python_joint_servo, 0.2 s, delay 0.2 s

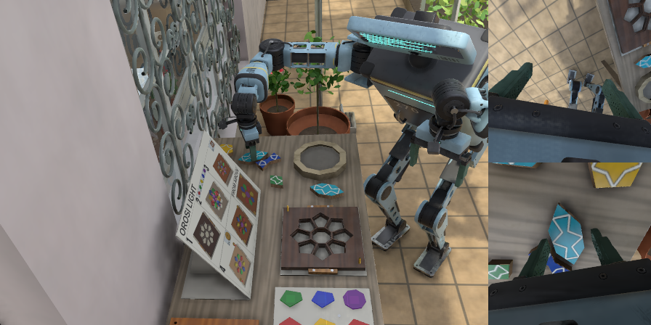R joints 132 61 -97 93 91 -87 61, 558 -396 37, -1 -1 -100, -49 -87 1, 65. L joints 161 45 -95 94 115 -106 52, 517 255 279, 0 0 -100, 0 -100 0, 110. Torso joints 216. Base. Camera 1395 615 1085, -48 -60 -64, -72 69 -11
right.servo_j([2.308, 1.072, -1.685, 1.629, 1.595, -1.526, 1.063])
right.gripper.move(0.065)
left.servo_j([2.817, 0.786, -1.663, 1.643, 2.008, -1.852, 0.902])
left.gripper.move(0.110)
torso.move(0.216)
base.move(0.000, 0.000, 0.000)

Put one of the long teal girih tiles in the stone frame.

right.servo_j([2.290, 1.043, -1.713, 1.578, 1.593, -1.482, 1.051])
left.servo_j([2.812, 0.786, -1.666, 1.645, 2.006, -1.848, 0.901])
torso.move(0.218)
base.move(0.000, 0.000, -0.001)
